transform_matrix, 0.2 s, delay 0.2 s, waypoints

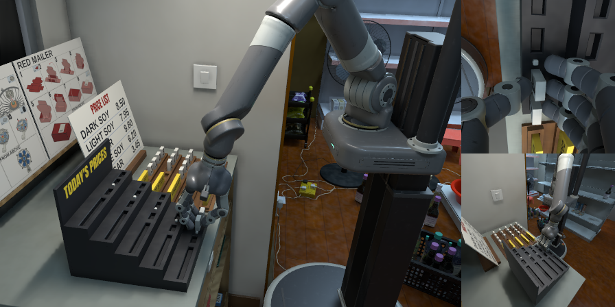R 543 259 914, 20 -3 -98, 97 -14 20, 15, tips 0 -19 176, 30 15 177, 0 19 178, -30 16 178. Base. Camera 478 1088 1541, -1 -89 -46, -100 -1 4
matrix: 0.144 0.970 0.197 0.543 0.990 -0.142 -0.028 0.259 0.000 0.199 -0.980 0.914; gripper: 0.015; thumb: 0.000 -0.019 0.176; index: 0.030 0.015 0.177; middle: 0.000 0.019 0.178; ring: -0.030 0.016 0.178
base: 0.000 0.000 0.000

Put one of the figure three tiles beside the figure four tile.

matrix: 0.141 0.972 0.190 0.542 0.990 -0.135 -0.040 0.259 -0.013 0.193 -0.981 0.914; gripper: 0.016; thumb: 0.000 -0.020 0.176; index: 0.030 0.018 0.177; ring: -0.030 0.018 0.178
